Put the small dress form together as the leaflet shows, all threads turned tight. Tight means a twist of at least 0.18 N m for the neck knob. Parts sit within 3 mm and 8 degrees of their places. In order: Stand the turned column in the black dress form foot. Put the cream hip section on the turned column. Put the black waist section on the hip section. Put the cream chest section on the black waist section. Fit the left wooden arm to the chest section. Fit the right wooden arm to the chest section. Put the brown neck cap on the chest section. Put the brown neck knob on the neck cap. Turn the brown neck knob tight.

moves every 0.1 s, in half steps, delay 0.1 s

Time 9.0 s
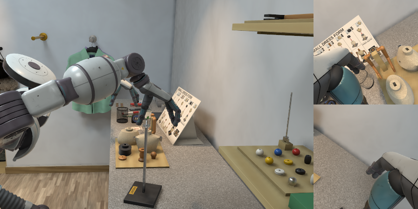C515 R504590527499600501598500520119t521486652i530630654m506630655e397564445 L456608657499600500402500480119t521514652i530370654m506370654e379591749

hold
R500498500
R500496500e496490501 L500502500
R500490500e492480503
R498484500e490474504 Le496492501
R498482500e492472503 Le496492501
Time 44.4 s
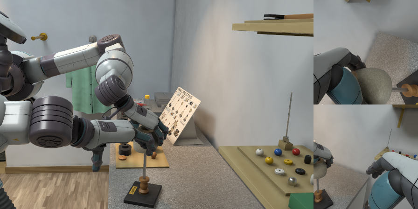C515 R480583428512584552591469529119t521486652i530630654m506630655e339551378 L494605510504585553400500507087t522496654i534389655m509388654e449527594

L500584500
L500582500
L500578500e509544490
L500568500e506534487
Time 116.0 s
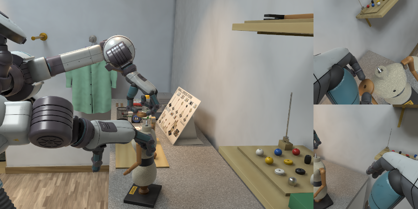C515 R480584428512585552591470529119t521486652i530630654m506630655e339552378 L489583524498600502404497527020t524470634i526415636m509445581e442530645

L516480455498494499500
L515488465
L512506475501496498500
L507522485501498498500
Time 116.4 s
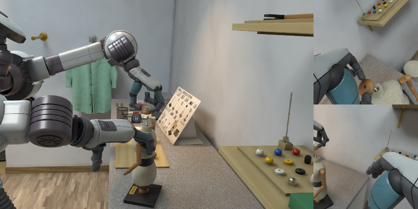C515 R480583428512584552591469529119t521486652i530630654m506630655e339551378 L493577514498600501403498523020t524470634i526415636m509445581e444526633

L502526494
L500520500
hold
hold
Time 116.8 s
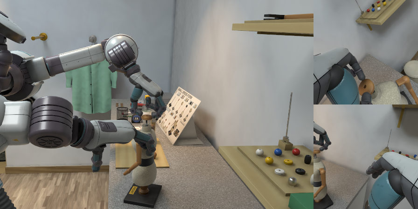C515 R480584428512584552591469529119t521486652i530630654m506630655e339551378 L494582512499600501402499522020t524470634i526415636m509445581e445529631

hold
L498510499
L497518501
L499522502
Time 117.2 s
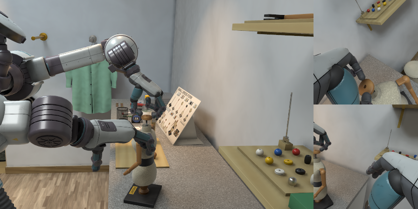C515 R480583428512584552591469529119t521486652i530630654m506630655e339551378 L494582512499600501402499522020t524470634i526415636m509445581e445529631

L501522503e501506503
L500526500e502506501
L498522499m500500499
L499510497
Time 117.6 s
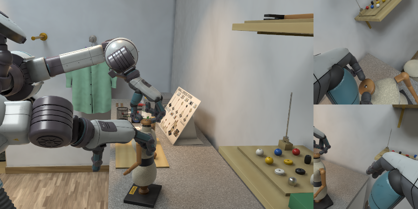C515 R480584428512584552591469529119t521486652i530630654m506630655e339551378 L494587512499600501402499522018t524469633i526416636m509445581e446531632

hold
hold
hold
Lt500499500i500502499
Lt500501500i500501500
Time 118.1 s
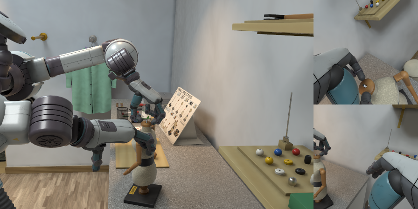C515 R480583428512584552591469529119t521486652i530630654m506630655e339551378 L494589512499600501402499522018t524469633i526416636m509445580e446531632

Li500499500
hold
Lt500502500i500498500
Lt500503500i499496500m500501503
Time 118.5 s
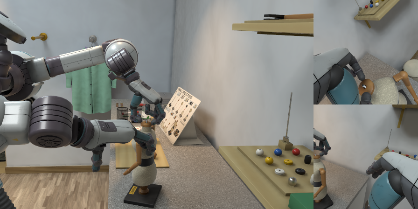C515 R480583428512584552591469529119t521486652i530630654m506630655e339551378 L494589512499600501402499522019t524470633i526416636m509445580e446531632

Lt500505500i499494499m500501507
Lt500503500m500501509
Lm500500508
Lm500500506
